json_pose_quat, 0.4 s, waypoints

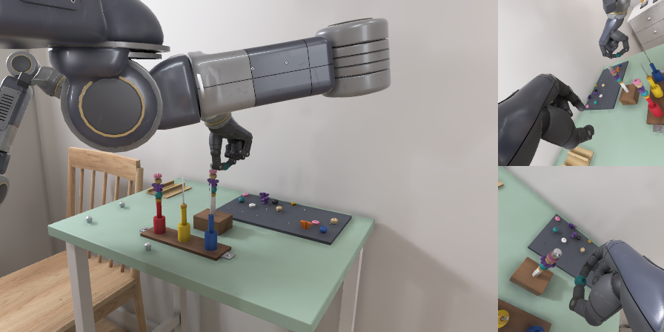R 455 -123 167, 2 0 -100, 100 1 2, 5, tips 18 33 106, 18 59 108, 6 45 63, -10 42 56, -22 42 51. L 399 183 242, 25 -36 -90, -51 74 -44, 14, tips 15 -27 125, 15 -68 126, 6 -44 74, -10 -40 66, -22 -39 60. Base. Camera -215 -558 391, 84 47 -26, 49 -87 2
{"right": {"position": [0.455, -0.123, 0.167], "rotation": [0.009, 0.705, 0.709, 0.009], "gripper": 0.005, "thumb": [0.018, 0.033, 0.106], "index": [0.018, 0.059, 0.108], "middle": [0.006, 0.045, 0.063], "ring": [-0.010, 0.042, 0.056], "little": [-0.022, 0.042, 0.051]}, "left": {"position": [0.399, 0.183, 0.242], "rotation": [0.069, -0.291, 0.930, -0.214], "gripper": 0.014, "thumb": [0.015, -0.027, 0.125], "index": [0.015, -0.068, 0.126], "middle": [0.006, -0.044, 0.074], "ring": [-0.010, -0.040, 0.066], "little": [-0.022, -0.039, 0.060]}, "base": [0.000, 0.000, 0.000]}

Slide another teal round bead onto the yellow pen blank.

{"right": {"position": [0.387, -0.066, 0.176], "rotation": [0.005, 0.708, 0.706, 0.010], "gripper": 0.000, "thumb": [0.017, 0.038, 0.104], "index": [0.019, 0.053, 0.105], "middle": [0.007, 0.045, 0.063], "ring": [-0.010, 0.044, 0.055], "little": [-0.021, 0.041, 0.051]}, "left": {"position": [0.399, 0.184, 0.242], "index": [0.015, -0.067, 0.125], "middle": [0.006, -0.043, 0.074], "little": [-0.021, -0.039, 0.060]}}
